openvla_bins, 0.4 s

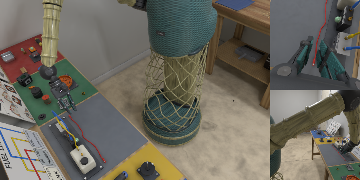R -343 103 1259, 42 85 32, -78 52 -35, 19. Camera 1039, -8 -70 -71

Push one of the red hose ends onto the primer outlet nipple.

117 137 146 189 90 164 44
